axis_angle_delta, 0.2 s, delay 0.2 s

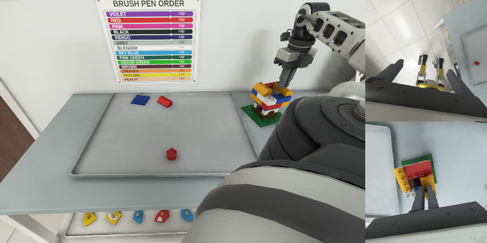R 143 -727 140, 0 0 -100, -56 -83 0, 9. L 375 153 387, 0 0 -100, 0 -100 0, 110. Base. Head -53 41. Camera 91 -68 446, 46 -61 -65, -80 -60 0

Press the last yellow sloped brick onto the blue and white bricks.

right position: 0.0 0.0 -1.4; rotation: 0.62 -0.78 0.11 0.7; gripper: 0.8
left position: 0.0 0.0 0.0
base: 0.0 0.0 0.0
head: 0.1 0.0
